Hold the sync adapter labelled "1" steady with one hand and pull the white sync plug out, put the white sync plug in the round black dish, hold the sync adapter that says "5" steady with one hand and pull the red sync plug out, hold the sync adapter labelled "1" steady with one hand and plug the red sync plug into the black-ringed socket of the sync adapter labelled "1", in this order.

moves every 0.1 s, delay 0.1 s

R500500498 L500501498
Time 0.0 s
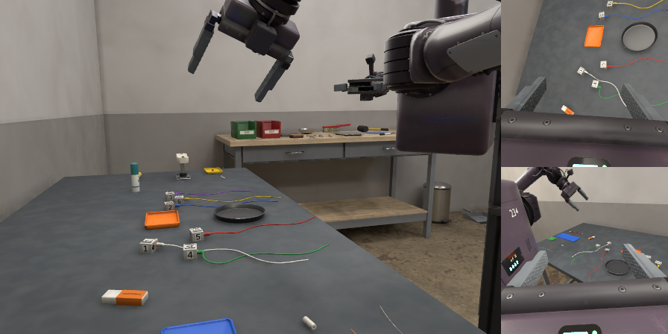C509 R578485519441507420420499559110e679526553 L491490400450573547586537534110e588475342

R501498498 L500499498
R501493498e501490502 L500494498e494491499
R500486498e501482502 L501487498e494483499
R500479498e501476503 L501480498e494478499
R501475498e499476505 L500476498e492476499
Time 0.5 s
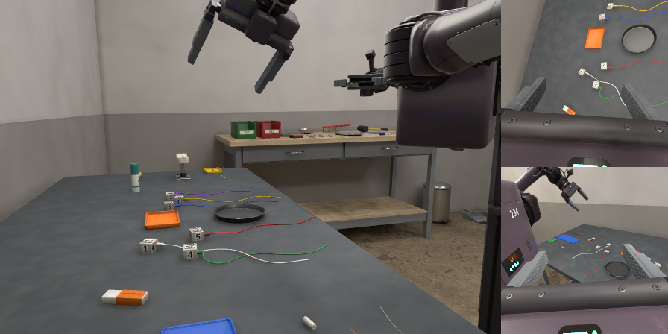C509 R578480519441507420420499559110e679523553 L491485400450573547586537534110e588471342

R501477498e499477504 L500478498e492477499
R500478498e500477503 L500479498e493478499
R500479498e501477502 L500480498e493478499
R501480498e501477502 L500481498e494478499
R501481498e501478501 L500482498e494478499
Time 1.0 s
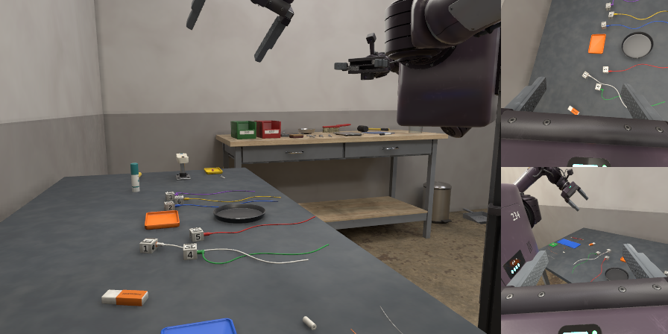C509 R578468519441507420420499559110e678512554 L491473400450573547586537534110e588460342

R500481498e502477501 L501483498e494479499
R500480498e501476502 L500481498e494478499
R501479498e501476502 L500480497e494477499
R501480497e501476502 L500480498e494477499
R500483497e503477501 L500483498e494479499
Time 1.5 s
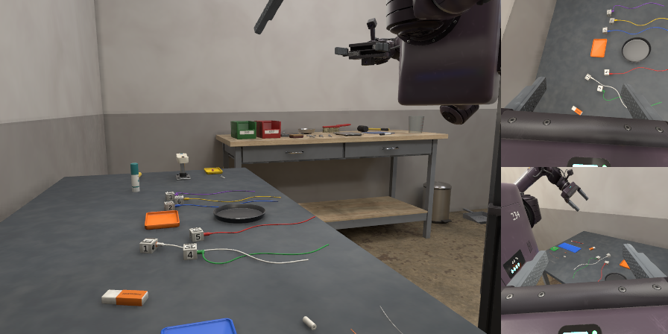C509 R578455519441507420420499559110e678498554 L491460400450573547586537534110e588446342

R500489498e504480499 L500490498e495483499
hold
R501499498
hold
hold
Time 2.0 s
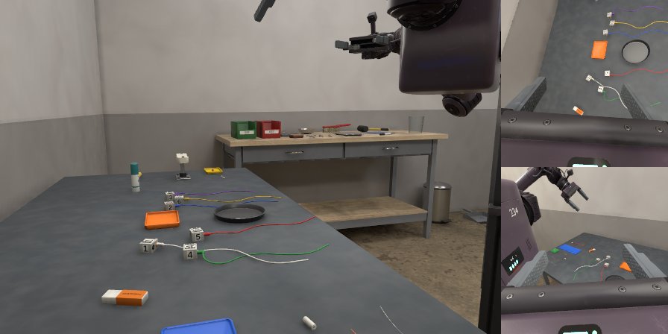C509 R578453519441507420420499559110e679494553 L491458400450573547586537534110e589442342

R500500497500500500460 L500501498500500500460
R496502494499501498460 L498506498501498499460
R491506491498503495460 L495514500501496498460
R481513486497506490500 L489526503501492497500
R472519480495508486500 L484537505502488495460
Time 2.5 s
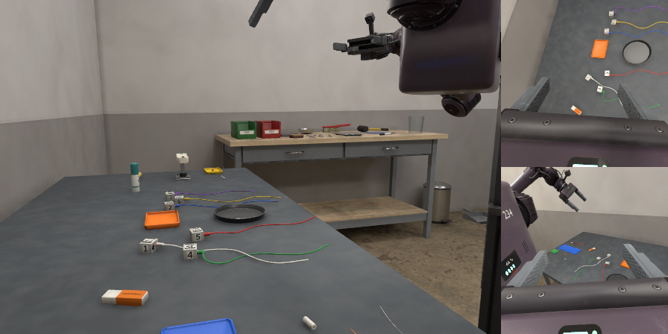C509 R573456516438509422423507563100e678494554 L488464401449574544585534541086e587443342

R465524477493510482460e480502511 L480545506502486494460
R462527474493511480460e461516508 L479550507502484494500
R461528472493512479460e454517508 L478552508502483494500
R461528472492512479461e455509509 L478552508503483493500
R461529473492512479500e453506507 L479552508503483493500
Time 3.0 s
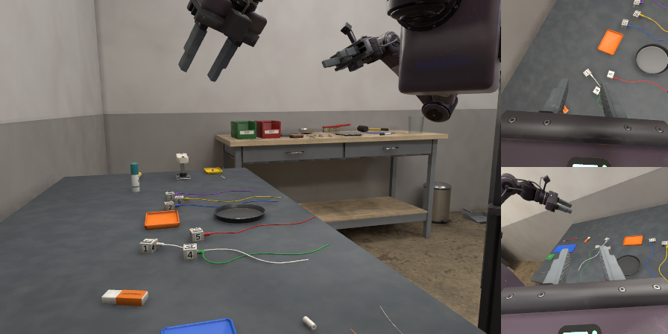C509 R553470502430524433446542573028e659499558 L476491406448579532573521566046e575443341

R462529472493512479500e448507502 L480552508502483494500
R464527473493511479500 L480552508502483494500
R467526475493510481500 L479553508502483493500
R472522479495509484500 L479553508502483493500
R479517482496507488500 L480552508502483494500
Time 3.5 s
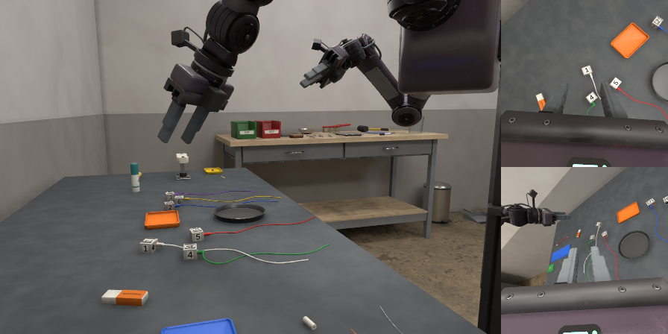C509 R534485489430542443480565573018e632502556 L464519411450585519550510586046e552443345

R487511487497505492500 L481552508503483494500
R493506492499503495500 L481551508503483494500
R497502496 L481550508502484494500
R499501497500500499500 L482547508502486494500
L486540506502490496500
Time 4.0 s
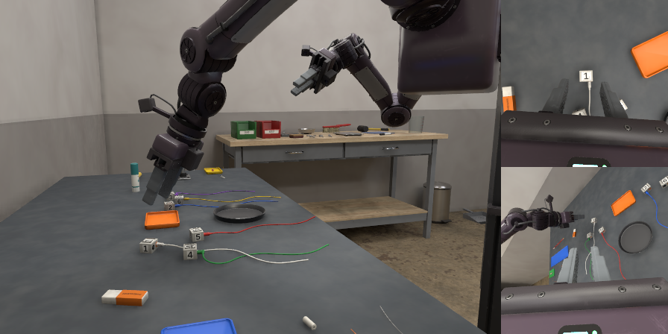C509 R530488486431547445489568572018e625502554 L454547416457590509522501597046e529449358

L490532503501494498500
L495522500500497499500
L498513499
R501500498 L499506498
hold
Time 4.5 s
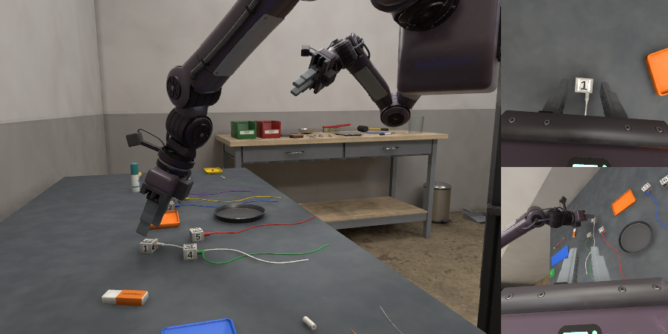C509 R530488486431547445489568572018e625502554 L450558417458591507517500599046e523453363

hold
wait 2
R500500497 L501501498
R501500496 L501501497
hold
hold
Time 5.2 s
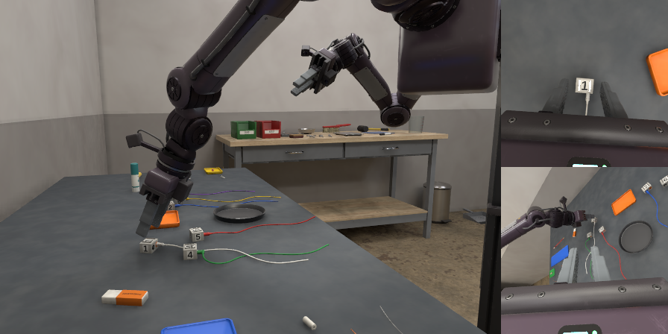C509 R530488486431547445489568572018e625502554 L450558417458591507517500599046e523453363

hold
L499506498
L498511498
L497516499e488506514
L496517500e487506516
L496514499
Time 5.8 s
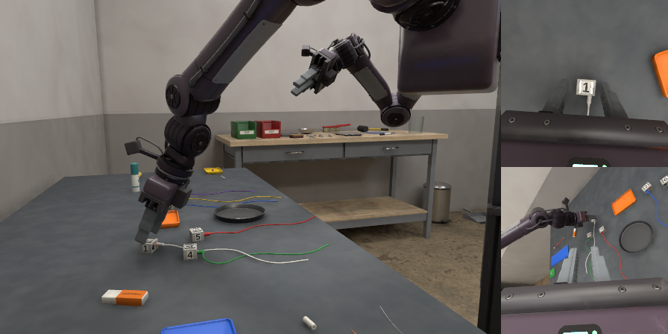C509 R530488485431547445489568572018e625502554 L449563417458591507517500599046e520454366

L499511498
hold
hold
hold
L500501499500500500460
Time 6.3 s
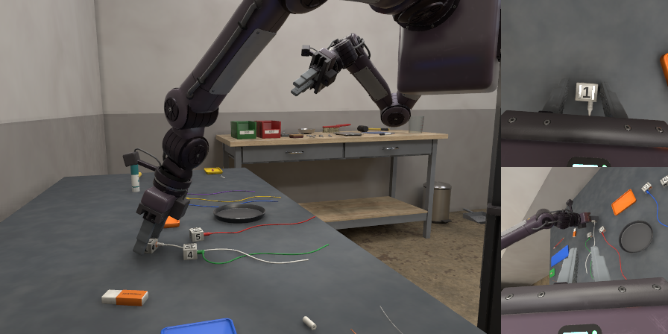C509 R530488485431547445489568572018e625502554 L448566417458591507517500599046e519455368

L500501499500500500460
L501501499500500500460
hold
R500500498 L500500498501500500460
hold
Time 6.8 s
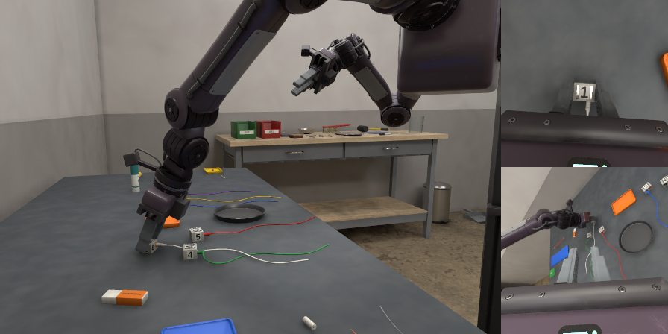C509 R530488486431547445489568572018e625502554 L449567417458591507517500599030e519455368

hold
hold
L501497499
L503490499
L507478499
L512465500501500500500
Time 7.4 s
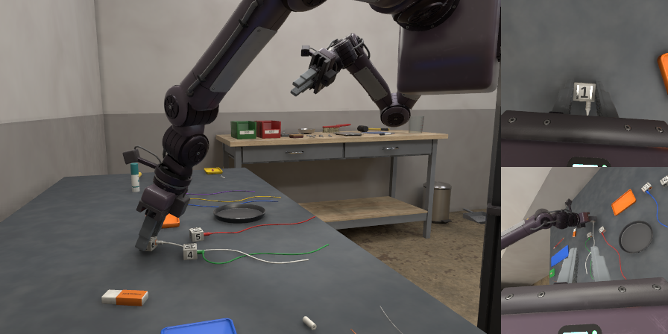C509 R529488486431547445489568572018e625502554 L449563417458591508517500599030e521453365

R500501497500501499500 L519458508504499498500
R498502496 L527459521509499496500
R495504495499502497500 L533463532513500495500
R492506493498502495500 L535468537515500494500
R489509490498503494500 L537470540516500493500
